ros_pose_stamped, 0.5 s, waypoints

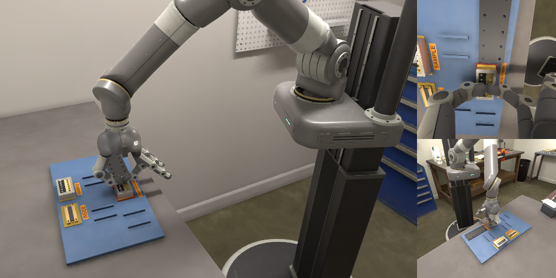R 621 94 920, 1 0 -100, -95 -30 -1, 0, tips 0 -12 158, 30 121 160, 0 8 161, -30 123 159. Base. Camera 514 966 1566, -13 -85 -51, -99 12 4
pose: {position: {x: 0.6211, y: 0.0943, z: 0.9198}, orientation: {x: -0.806, y: 0.592, z: -0.002, w: 0.004}}
gripper: {position: 0.0000}
thumb: {thumb_x: 0.0000, thumb_y: -0.0123, thumb_z: 0.1583}
index: {index_x: 0.0303, index_y: 0.1213, index_z: 0.1601}
middle: {middle_x: 0.0000, middle_y: 0.0078, middle_z: 0.1606}
ring: {ring_x: -0.0303, ring_y: 0.1230, ring_z: 0.1585}
base: {forward: 0.0000, left: 0.0000, turn_left: 0.000}

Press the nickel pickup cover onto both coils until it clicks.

pose: {position: {x: 0.6209, y: 0.0932, z: 0.8908}, orientation: {x: -0.806, y: 0.592, z: -0.005, w: 0.006}}
gripper: {position: 0.0003}
thumb: {thumb_x: 0.0000, thumb_y: -0.0074, thumb_z: 0.1553}
index: {index_x: 0.0303, index_y: 0.1136, index_z: 0.1666}
middle: {middle_x: 0.0000, middle_y: -0.0021, middle_z: 0.1558}
ring: {ring_x: -0.0303, ring_y: 0.1133, ring_z: 0.1660}
base: {forward: 0.0001, left: 0.0000, turn_left: 0.000}
